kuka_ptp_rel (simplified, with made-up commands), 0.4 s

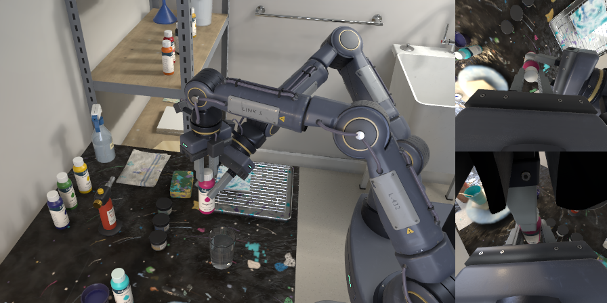R joints 27 40 54 106 -61 13 8, 555 -11 972, 53 64 -55, 77 -64 0, 37. L joints -49 57 -49 49 20 91 153, 554 -12 1023, 0 1 -100, -66 -75 0, 27. Torso joints 444. Camera 401 688 1642, 12 -78 -61, -99 -16 2

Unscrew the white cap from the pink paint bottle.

R: GRIP(28.4)
L: PTP_REL {A1 0.07, A2 0.07, A3 0.06, A4 0.05, A5 -0.05, A6 -0.05, A7 0.03}
L: GRIP(42.4)
